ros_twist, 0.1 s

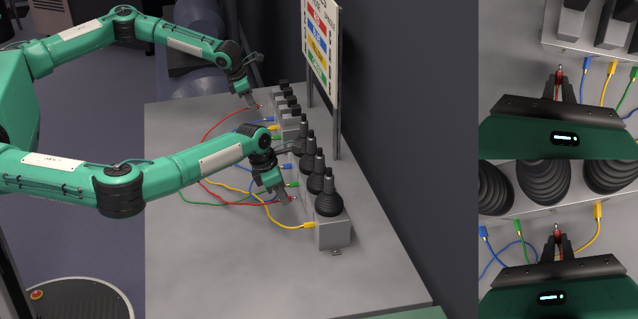R 803 -242 75, 34 1 -94, 0 -100 -1, 15. L 801 282 73, 34 1 -94, 0 -100 0, 15. Base. Camera 599 -1456 1035, 7 83 -56, 99 -13 -8

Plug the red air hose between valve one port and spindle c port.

right_twist: {linear: {x: 0.006, y: 0.001, z: -0.021}, angular: {x: 0.00, y: 0.00, z: 0.00}}
right_gripper: {position: 0.000}
left_twist: {linear: {x: 0.011, y: 0.002, z: -0.016}, angular: {x: 0.00, y: 0.00, z: 0.00}}
left_gripper: {position: 0.000}
cmd_vel: {linear: {x: 0.000, y: 0.000}, angular: {z: 0.00}}
